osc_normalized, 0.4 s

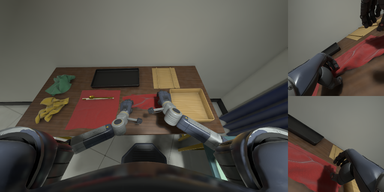R 454 -103 87, 39 10 -92, 92 0 39, 30, tips 14 24 124, 21 70 126, 4 70 125, -13 70 122, -27 72 109. L 420 92 27, 39 -10 -92, -92 0 -39, 31, tips 15 -24 125, 21 -70 125, 4 -70 125, -13 -71 121, -28 -72 109. Base. Head 0 57. Camera 102 0 674, 54 0 -84, 0 -100 0

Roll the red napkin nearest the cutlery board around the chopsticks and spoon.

[0.018, 0.000, 0.002, 0.000, 0.049, -0.001, 0.27, 0.005, -0.017, 0.000, 0.000, 0.012, 0.000, 0.000, 0.009, 0.000, 0.006, 0.009, 0.000, 0.000, 0.008, 0.000, -0.012, 0.005, 0.103, 0.006, 0.042, -0.007, 0.18, -0.001, 0.026, 0.000, 0.001, -0.026, -0.001, 0.000, -0.033, 0.001, 0.000, -0.023, 0.000, -0.003, -0.026, -0.002, 0.000, 0.000, 0.000, 0.000, 0.000]
